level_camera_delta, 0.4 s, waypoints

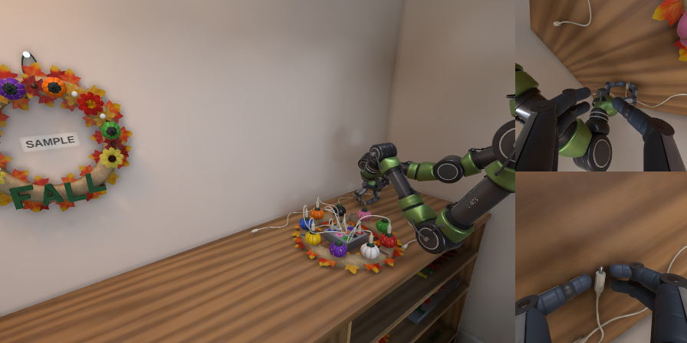R 548 625 1300, -27 96 -4, -95 -28 -17, 23, tips 0 -21 128, 12 19 130, -12 19 131. L 535 454 1144, 52 67 53, -84 50 20, 30, tips 0 24 145, 12 -23 147, -12 -23 147. Base. Camera 630, -1 31 95, 100 3 0

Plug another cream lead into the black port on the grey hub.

R502473499500500500505t500495504i500500500m500501500 L500500500500500500499t500500500i500500500m500500500 B500500500
